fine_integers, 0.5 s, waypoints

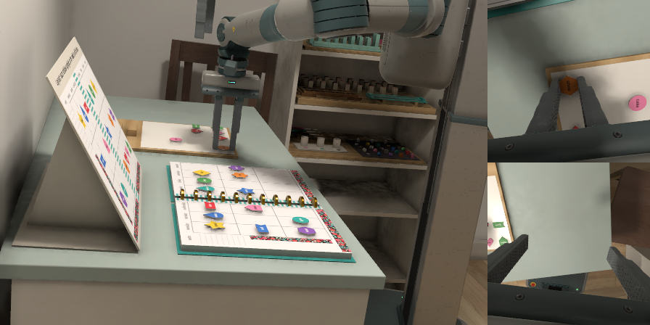R 625 -17 231, 0 0 -100, 0 -100 0, 128. L 490 377 26, 0 0 -100, 98 22 0, 29. Base. Camera 300 2033 478, 8 -96 -28, -99 -12 11
62478,-1653,23130,31395,-11,-35,12800,48961,37706,2565,-19629,-24526,15,2851,0,0,0

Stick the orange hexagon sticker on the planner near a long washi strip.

62474,-1613,23133,31406,-10,-16,12800,44568,44892,6017,-19674,-24544,-27,2357,19,10,-6
